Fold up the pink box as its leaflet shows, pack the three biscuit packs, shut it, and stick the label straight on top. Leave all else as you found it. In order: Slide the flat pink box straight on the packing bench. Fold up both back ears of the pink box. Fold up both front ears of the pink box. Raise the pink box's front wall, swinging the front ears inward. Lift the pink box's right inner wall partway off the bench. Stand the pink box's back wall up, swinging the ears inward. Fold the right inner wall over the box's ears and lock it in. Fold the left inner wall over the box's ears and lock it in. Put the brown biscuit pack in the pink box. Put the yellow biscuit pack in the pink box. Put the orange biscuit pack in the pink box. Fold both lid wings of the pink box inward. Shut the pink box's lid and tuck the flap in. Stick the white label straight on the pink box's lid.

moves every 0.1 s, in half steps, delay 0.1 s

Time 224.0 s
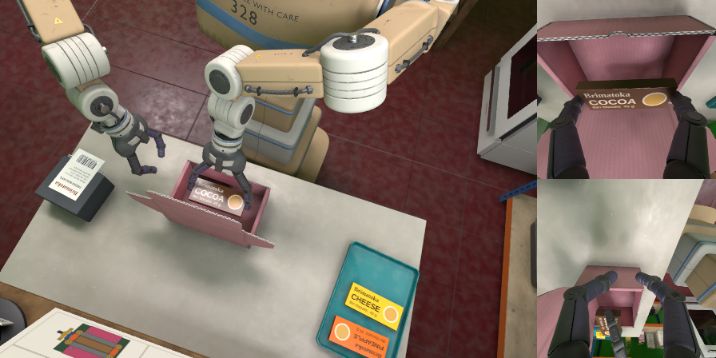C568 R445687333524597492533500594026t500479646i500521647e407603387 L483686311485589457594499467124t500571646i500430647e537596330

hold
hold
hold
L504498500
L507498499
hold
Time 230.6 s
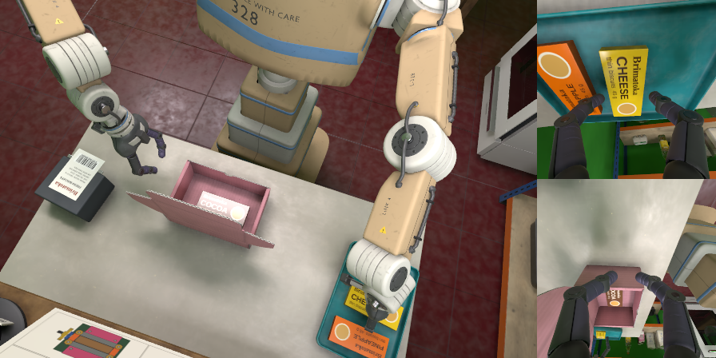C568 R445687333524597492533500594026t500479646i500521647e406603387 L574706251525596488545500589065t500541646i500460646e569622311

hold
hold
Lt500494500i500506500
Lt500488500i500512500
Lt500499500i500502500
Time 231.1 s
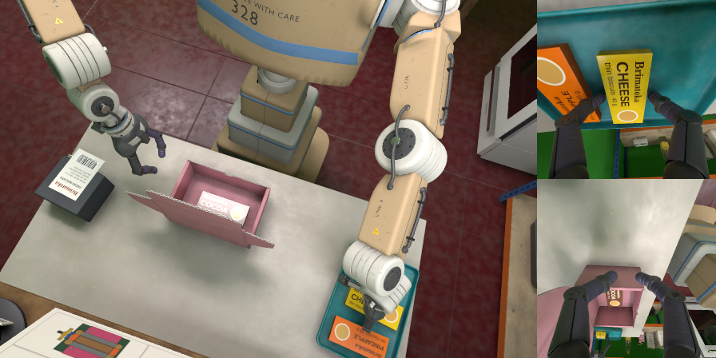C568 R445687333524597492533500594026t500479646i500521647e406603387 L574708251525596487546500589059t500538646i500462647e568624312

Lt500496499i500507499
Lt500494498i500510498
Lt500492498i500511498
hold
Lt500493499i500511498
hold
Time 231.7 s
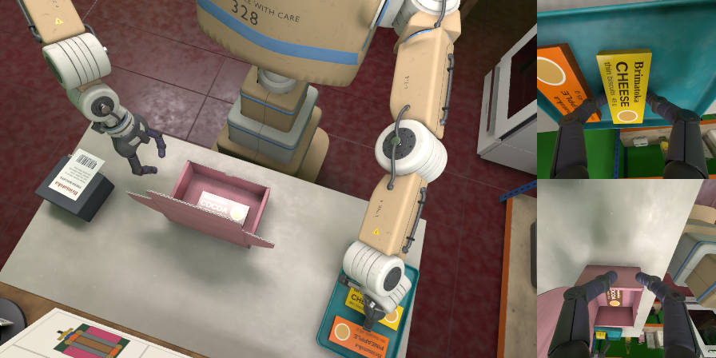C568 R445687333524597492533500594026t500479646i500521647e406603387 L574708251525596487546500589051t500534646i500467646e568624312

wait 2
L502464510500504500500
L502432510500508500500
L500406509500512500500
L500404513502516501500
L495416520502526501500e543426503
